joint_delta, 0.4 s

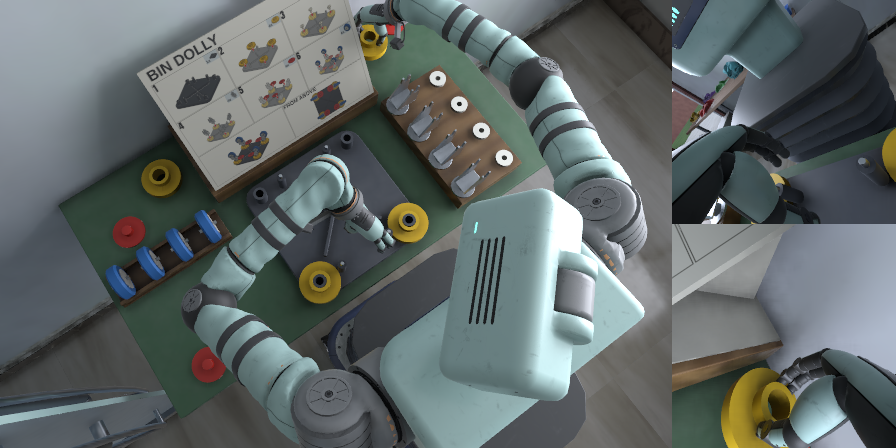R joints 63 42 -47 49 89 -56 3, 681 -288 64, 0 0 -100, 93 38 -1, 35, tips 13 16 104, 20 64 105, 6 63 105. L joints 59 30 -58 111 131 -107 -33, 286 8 107, 0 -1 -100, 89 46 -1, 60, tips 13 -3 105, 20 -76 105, 5 -76 105. Torso joints 259. Base. Camera 125 196 1089, 22 -15 -96, -57 -82 0

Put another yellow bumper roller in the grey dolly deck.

R464657515770542412635485t502526493i499486497m499487496 L364706626587455591535501t500500500i500500500m500500500 T501 B500500500
